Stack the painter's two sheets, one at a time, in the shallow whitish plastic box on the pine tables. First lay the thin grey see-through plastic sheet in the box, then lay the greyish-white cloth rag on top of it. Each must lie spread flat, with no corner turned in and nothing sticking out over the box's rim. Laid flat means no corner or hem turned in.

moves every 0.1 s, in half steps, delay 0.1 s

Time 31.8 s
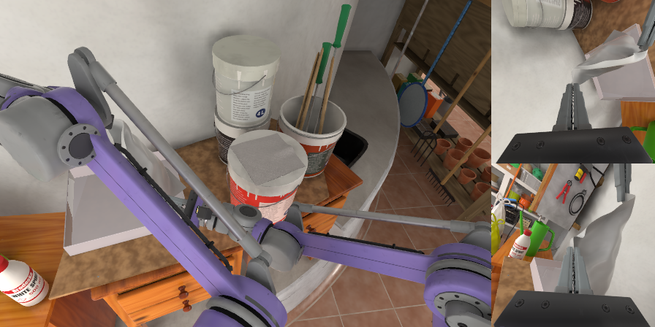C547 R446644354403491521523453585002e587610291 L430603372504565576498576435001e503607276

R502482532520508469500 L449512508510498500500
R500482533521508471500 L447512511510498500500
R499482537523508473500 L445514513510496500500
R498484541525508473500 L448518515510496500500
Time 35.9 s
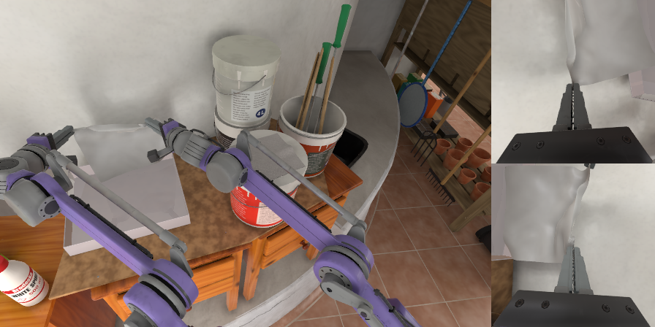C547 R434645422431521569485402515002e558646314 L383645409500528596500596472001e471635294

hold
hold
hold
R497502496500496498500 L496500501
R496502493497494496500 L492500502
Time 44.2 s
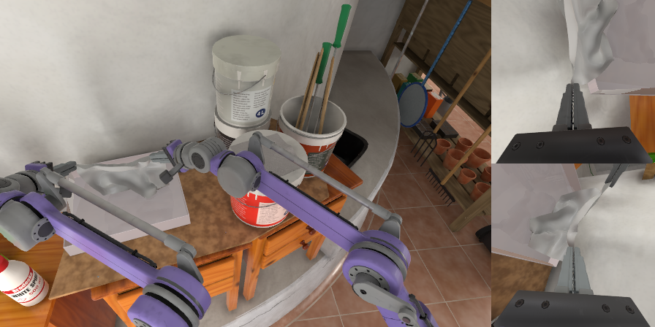C547 R439660401428552546456415528002e566631308 L388657389505550586497586450001e477625287

R482456534512502518500 L480454551522494500500
R482462532511502516500 L479460549520494498500
R484470530509502515500 L481468547518496498500
R483476528509502515500 L482474542516496501500
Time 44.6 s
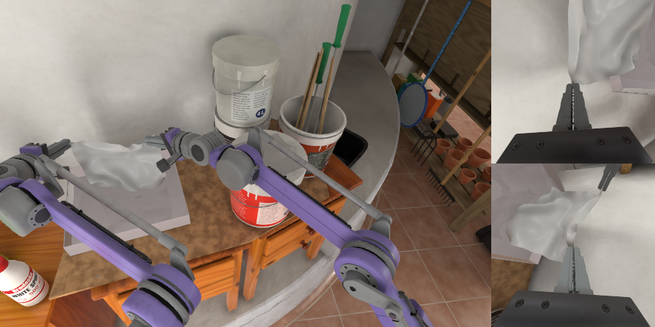C547 R436650408423539551468408522002e564635311 L384647400502537593499593463001e472632291

R485478526509502513500 L482478540515496501500
R488482521508504511500 L486482533512496500500
R489488518506502509500 L489486527510496500500
R494494509 L493492516
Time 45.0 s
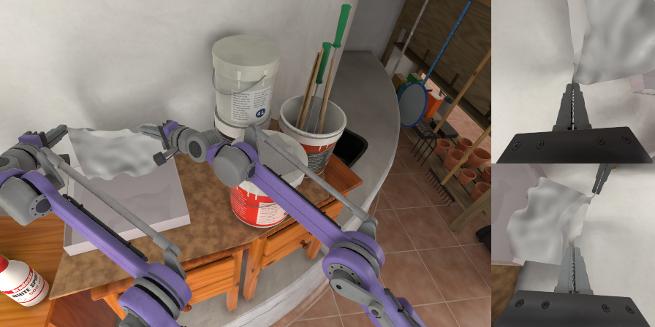C547 R432646414421529555476404517002e561642314 L380642408499527596500596473001e468640295

R499498504 L497498507502500500500
L500500500502500500500
L500500498
hold
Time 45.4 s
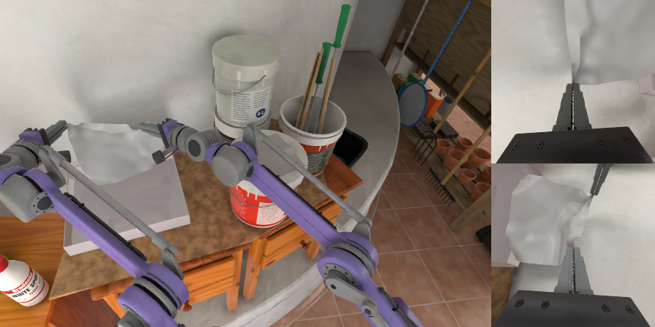C547 R432645415421527555478404516002e559644315 L379641410499525597500597475001e466643296

hold
hold
hold
hold
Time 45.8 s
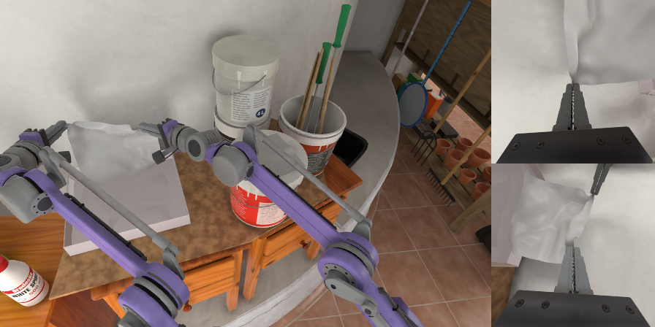C547 R432645415421527555478404516002e559644315 L379641410498524597500597476001e467643296

hold
hold
hold
hold
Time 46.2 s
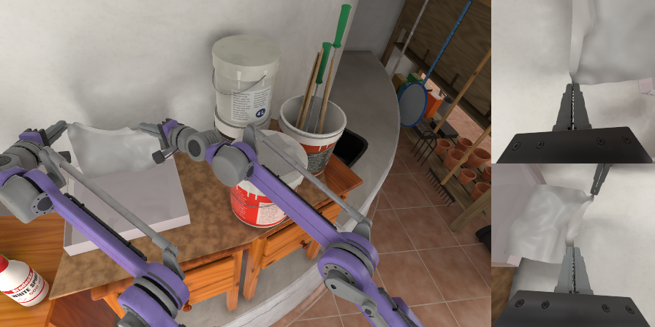C547 R432645415421527555478404516002e559644315 L379641410498524597500597476001e467643296

hold
hold
hold
hold
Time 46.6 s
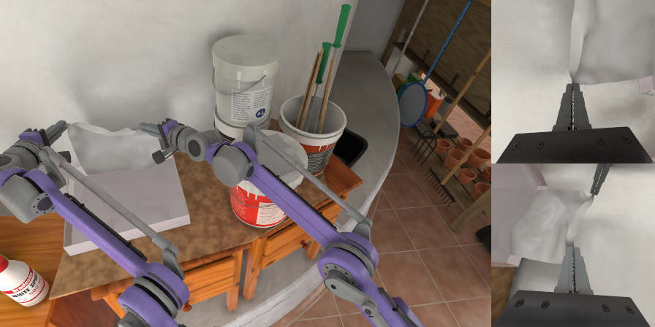C547 R432645415421527555478404516002e559644315 L379641410499524597500597476001e467643296

hold
hold
hold
hold
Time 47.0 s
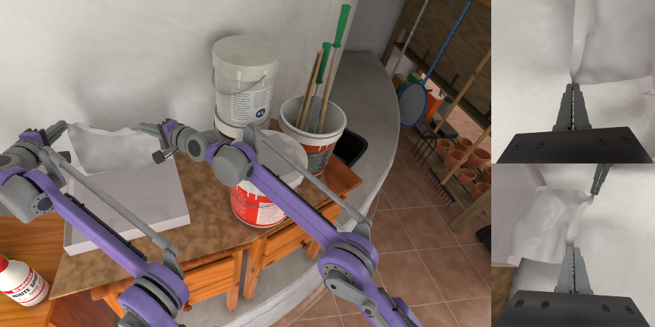C547 R432645415421527555478404516002e559644315 L379641410499524597500597476001e467643296

hold
hold
hold
hold
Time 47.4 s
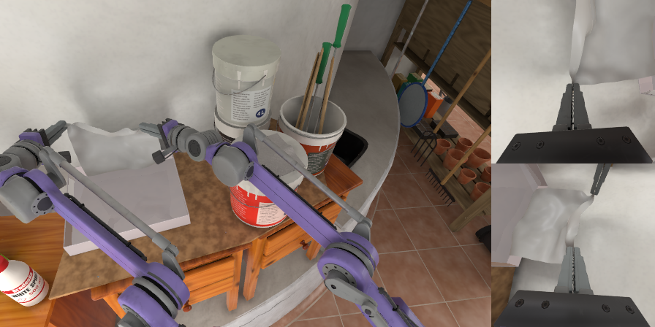C547 R432645415421527555478404516002e559644315 L379641410499524597500597476001e467643296

hold
hold
R504510491497500496500 L505510487494502501500
R510520478494498491500 L513522471488504500500
R519532462488494482500 L520534449480506502500
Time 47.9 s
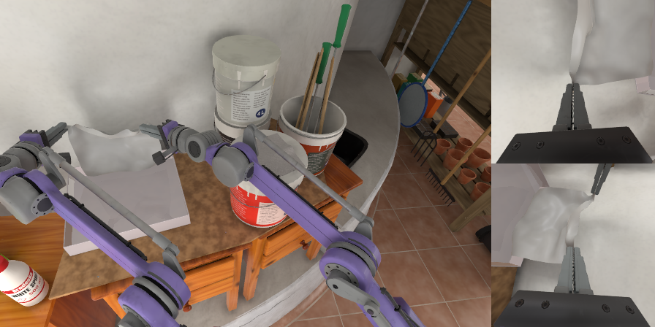C547 R432646414421529554477404517002e560643314 L380643408499527596500596473001e467641295

R527544450485492475500 L527546431472510502500
R531552443482494471500 L531558420465510501500
R531556443480494469500 L530564418461510500500
R525562454480496471500 L527570431464510501500
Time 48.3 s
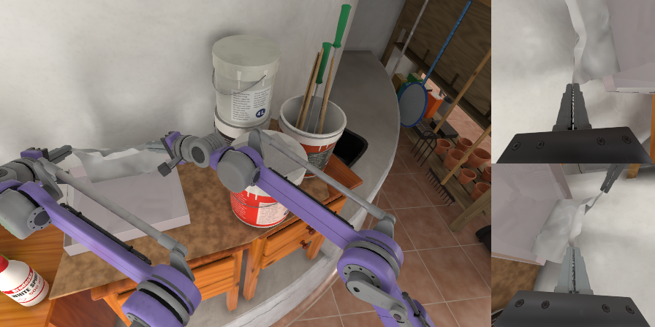C547 R438656403426548547460412526002e565633310 L385653394504546589497589454001e473630289

R518568470484498473500 L522574447467508500500
R508572488487498478500 L514574467472506502500
R504566497491498484500 L508568480478506500500
R502554502491500487500 L506558489484504501500
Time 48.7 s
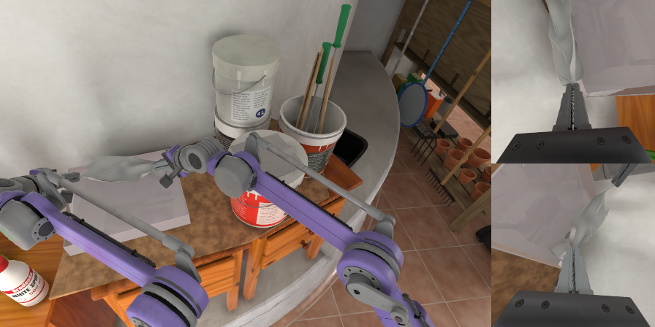C547 R441670397435565539445424534002e565633309 L390668383508564576493577436001e477626287

R500538502494500491500 L504542491488502500500
R500520502497500495500 L503522495492502502500
hold
hold
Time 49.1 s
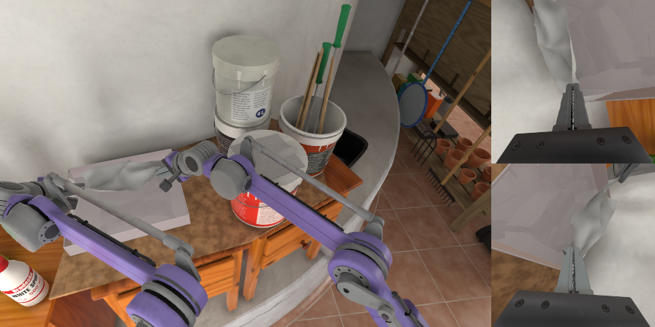C547 R441677398438570537440428536002e562637311 L390676382509570571491572431001e476627288

hold
hold
hold
hold
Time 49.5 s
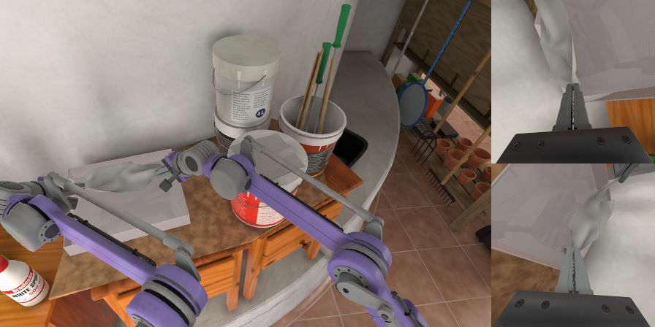C547 R441677398438570537440428536002e562637311 L390676382509570571491572431001e476627288

hold
hold
hold
hold
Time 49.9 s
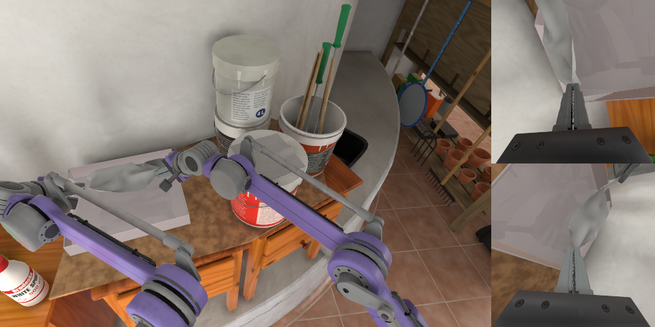C547 R441677398438570537440428536002e562637311 L390676382509570571491572431001e476627288

hold
hold
hold
hold
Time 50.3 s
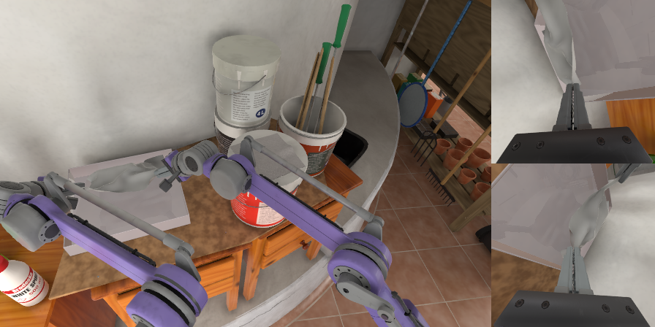C547 R441677398438570537440428536002e562637311 L390676382509570571491572431001e476627288

hold
hold
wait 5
R504508489500500498500 L504508489498500500500
R508516480497500496500 L507516476496500501500
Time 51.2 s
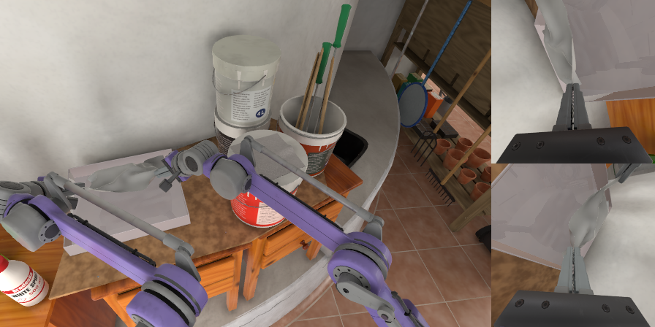C547 R441677398438570537440428536002e562637311 L390676382509570571491572431001e476627288

R513520471497498495500 L512522467494502501500
R514522467496498493500 L515524462492502500500
R514526467494498493500 L516526460490502500500
R514528467494500493500 L514528460490502500500
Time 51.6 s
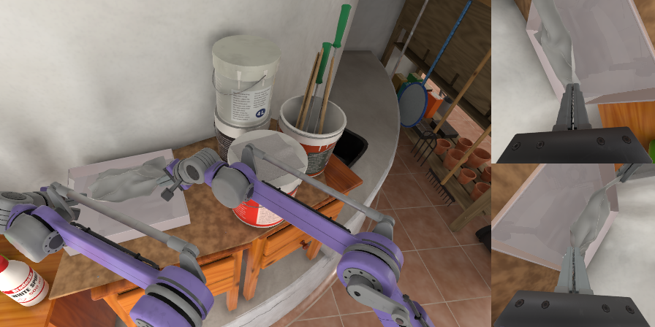C547 R444681391441573535437431537002e564632308 L393681375509573568490569428001e479623286

R512526469494500491500 L513530463490500502500
R510528469496498491500 L512530467490500502500
R511530473496498491500 L511530471490500500500
R510532478494500491500 L511530475488502500500
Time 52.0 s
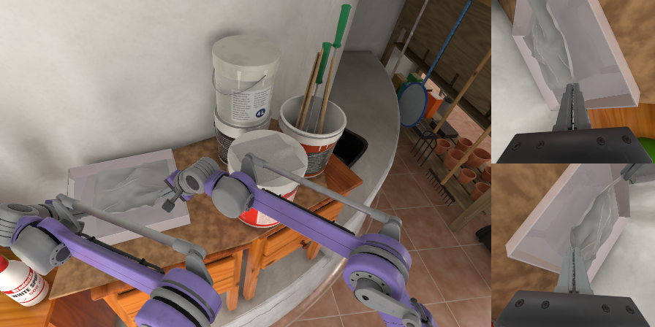C547 R446687385445577532433436539002e566629306 L396687367509577563489564424001e482620284

R507532482494500489500 L508532480488502502500
R507530482494500489500 L507532482488500502500
R505528485494500491500 L505528485490500500500
R505524487494500493500 L505522487490500500500
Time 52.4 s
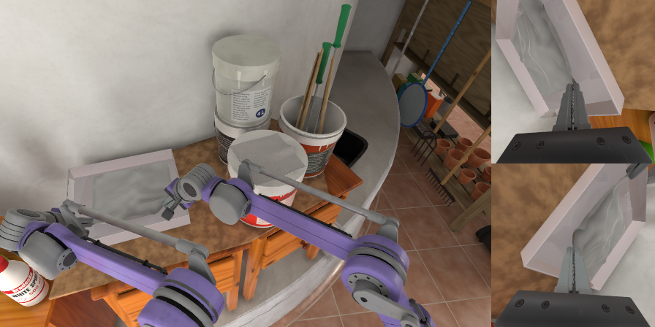C547 R448694381451582528429443541002e565630305 L397694363508582556488557419001e483619283

R503514493497500495500 L503514493
hold
R500500500
hold
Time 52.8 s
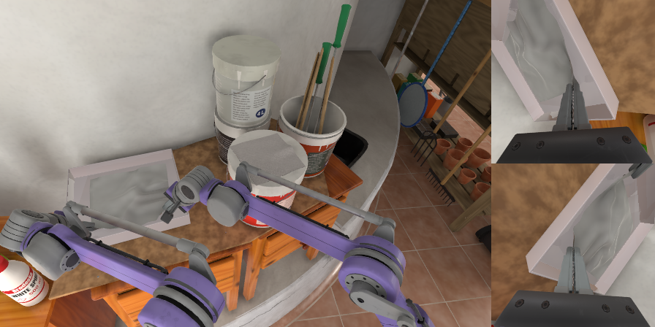C547 R448696379453584527427446542002e564631305 L398696362508584554488554417001e483619284

L500500500
hold
hold
hold
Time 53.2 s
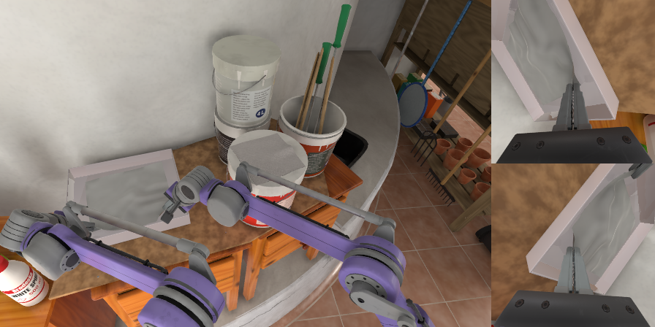C547 R448696379453584527427446542002e564631305 L398696362508584554488554417001e483619284

hold
hold
hold
hold
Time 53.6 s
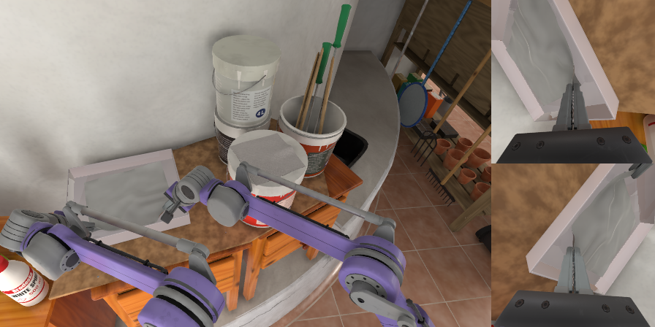C547 R448696379453584527427446542002e564631305 L398696362508584554488554417001e483619284

hold
hold
R500500500500500500524 L500500500500500500524
hold
hold
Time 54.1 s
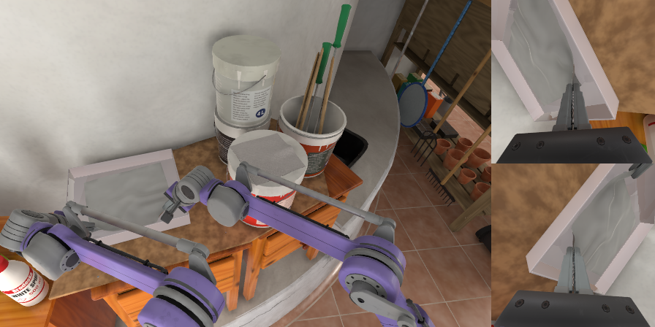C547 R448696379453584527427446542002e564631305 L398696362508584554488554417006e483619284

hold
hold
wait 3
R502496500 L500496498
R507486496 L498486492
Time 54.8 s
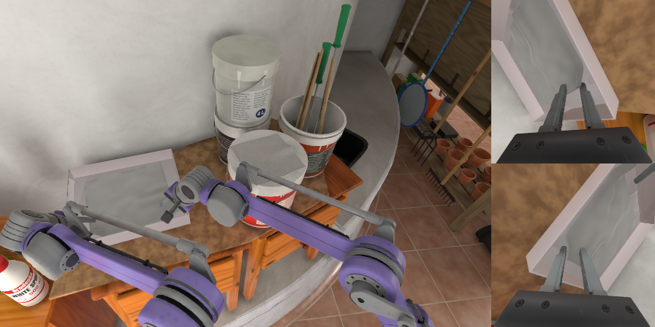C547 R448696379453584527427446542026e564631305 L398696362508584554488554417025e483619284

R513474493 L499472484
R518458488 L498458480
R520444488 L498446478
R522428487 L495428476
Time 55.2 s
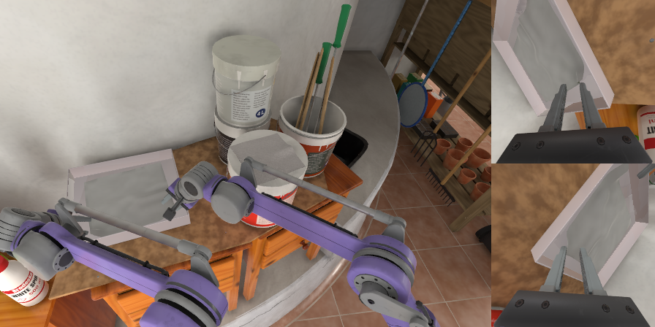C547 R451689378453584527427446542026e566627304 L398689358508584554488554417025e484618282

R520414490 L495414476
R520406488 L498406478
R520408488 L498408478
R518412490 L498412478
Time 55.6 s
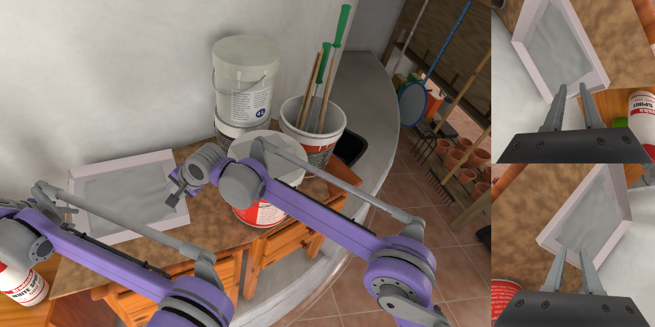C547 R456671375453584527427446542026e571622301 L397671353508584553488554417025e487615279

R515422493 L496422482
R511442494 L498442488
R507464496 L498464492
R502484500 L499484496
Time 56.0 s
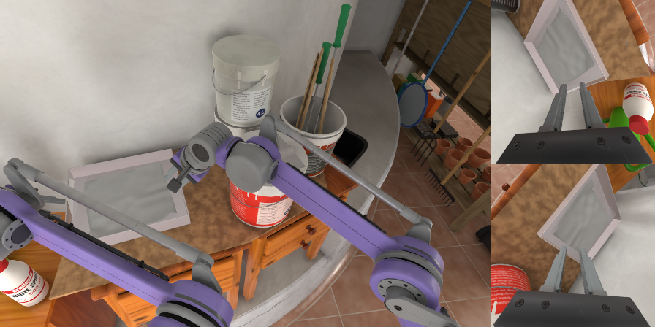C547 R459656373453584527427446543026e573620300 L396656350508584553488554417025e487615278

R500496500
hold
R500500500
hold
R504498499 L505498503
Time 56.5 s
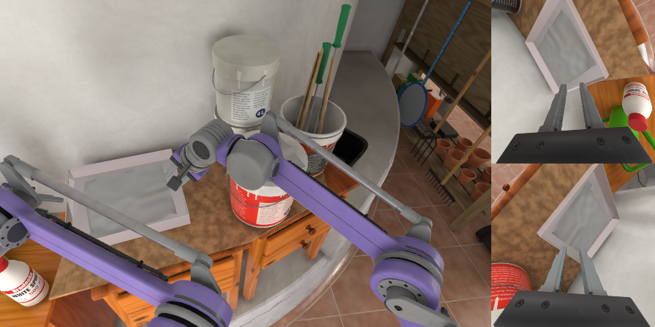C547 R459655373453584527427446542026e573620300 L396655349508584554488554417025e486615277

R513494495501498504500 L518494507502504500500
R527486491501496506500 L535486511506506499500
R545478483502494510500 L558476517509510496500
R558470476505494513500 L578470523513514495500
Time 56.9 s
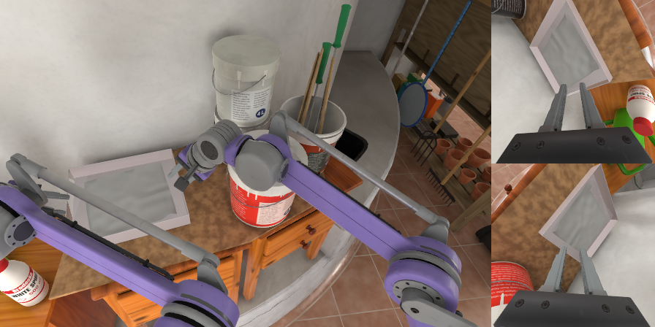C547 R463653372450583526428444541026e577617298 L401653351511582556486557419025e489613277

R570466472505494515500 L591466529515518495500
R574462473505494515500 L598462531517518494500
R576462474505494515500 L600462531517520493500
R575466477507496515500 L600464531517520493500
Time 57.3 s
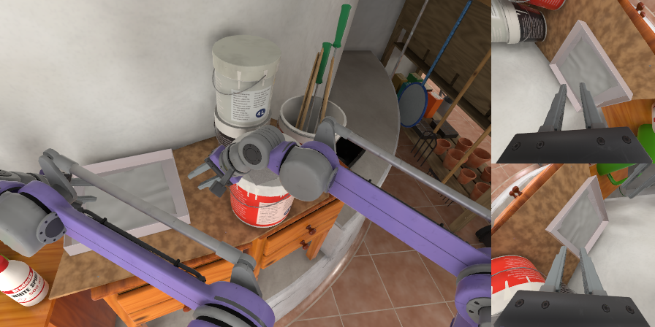C547 R478646366440575527434434535026e595606288 L421645357521575563479566428025e500608274

R574470483507496515500 L600468529517520493500
R573472489505496513500 L601472527517520493500
R573476496502498510500 L599476525517520493500
R572480502502498510500 L598478523515520493500
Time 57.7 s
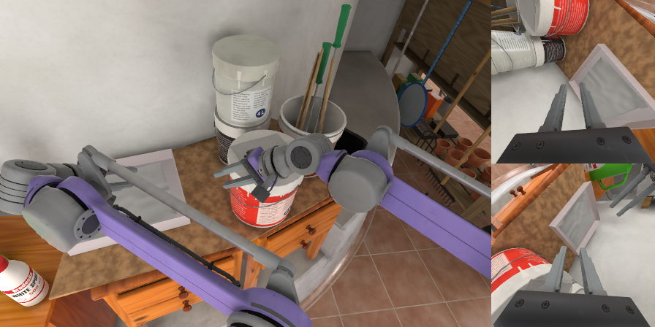C547 R494639363432567528440426530026e612601276 L442639363534566567473575440025e510604271

R571486508502498508500 L598482519515518493500
R570488514502500508500 L598486519515518491500
R567490519502500508500 L597490517513520491500
R564494526502500510500 L595492516513520491500
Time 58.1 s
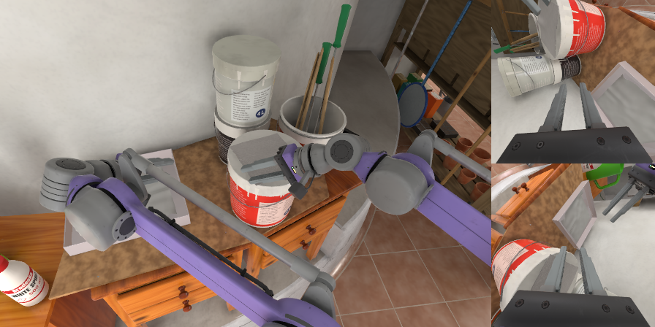C547 R509636365427562529445422529026e620601267 L464635368547556568470583453025e520602267

R563498530502498510500 L593494514511520492500
R562500534502498510500 L592498512511520492500
R561502539504498511500 L592500510511518492500
R559504541507498513500 L591504508511518492500
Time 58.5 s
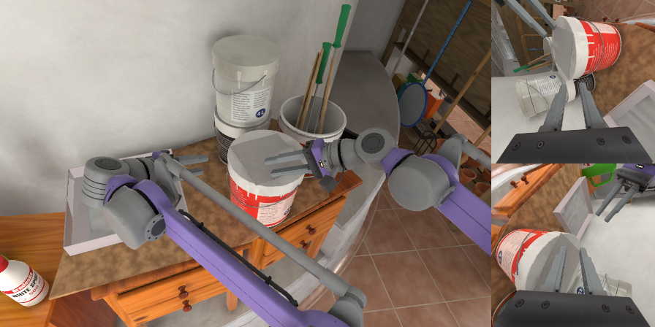C547 R523635372422556529450417527026e621601262 L484634371559548565468588464025e526601264

R558504543507498517500 L591504506508520490500
R556504546509498516500 L589504507508520490500
R554504546514498518500 L583504508508520490500
R549504541515498515500 L575504505507520493500
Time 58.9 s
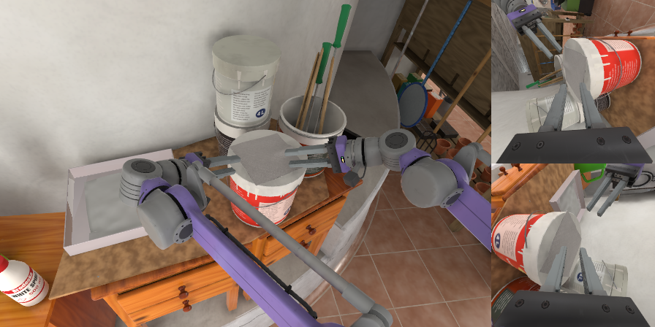C547 R535636381416544531460410520026e618601262 L503635372571539559470592474025e529601260

R537502529513498512500 L558504503505514493500
R524500518508498509500 L537502501503510495500
R510500508 L516500501
hold
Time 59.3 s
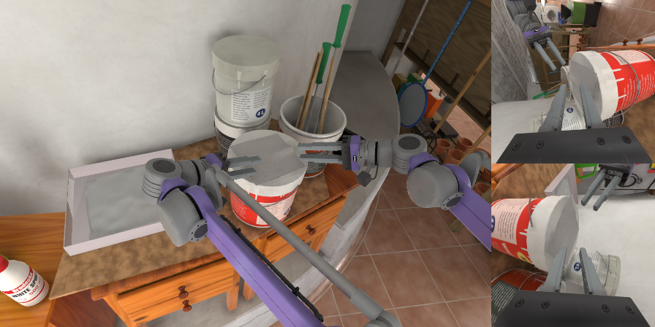C547 R542636387412534533468406513026e616601265 L514636373578535553472594480025e530601259

hold
hold
R495508503500502500500 L507508505
R487516507 L512518510
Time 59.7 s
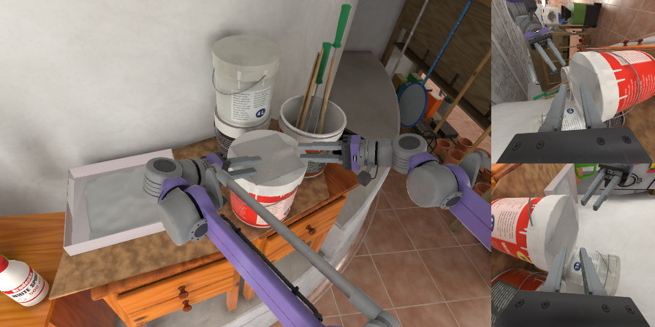C547 R542636387412534533468406513026e616600265 L514636373578534552472594480025e529601259

R481522508 L517524513500502500500
R482522510500502500500 L515524513
R489522506 L510522508
R495518503 L505518503
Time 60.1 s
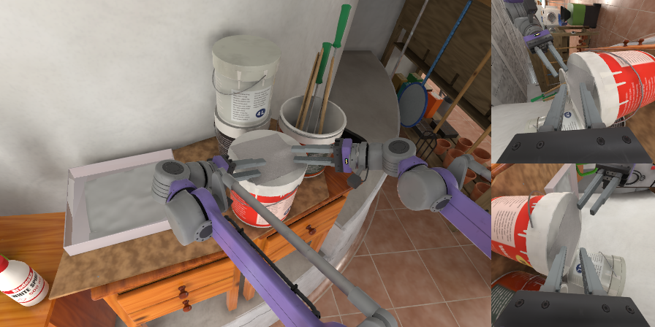C547 R538641389412534534468406513026e616601267 L517641376578534552472594481025e529601260

R498510500 L502512500
hold
hold
R506504491 L507504493
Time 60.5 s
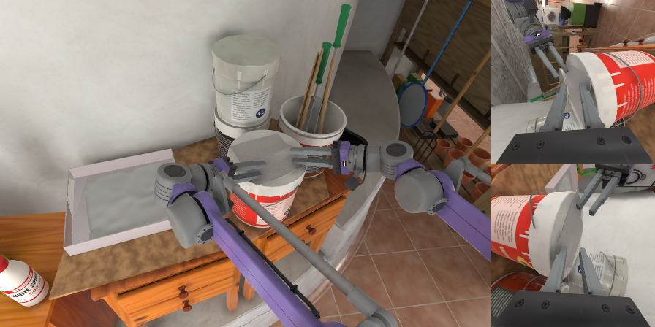C547 R538642389412534534469406513024e616600268 L518642376578534552472594481024e528601261

R513504481 L513504483
R516504476 L518504476
R518502476 L517502474
R518496478 L511496475
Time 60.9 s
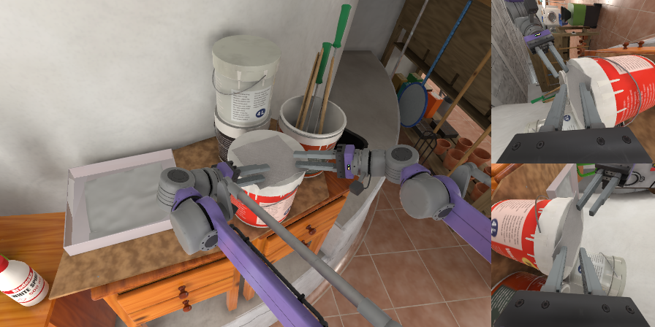C547 R541642385412533534469406513024e616600265 L520642372578534552472594481024e530601258

R521490482 L504490477
R533490483 L494490469
R544496483 L486496460
R545504483500500502500 L482504459504500497500
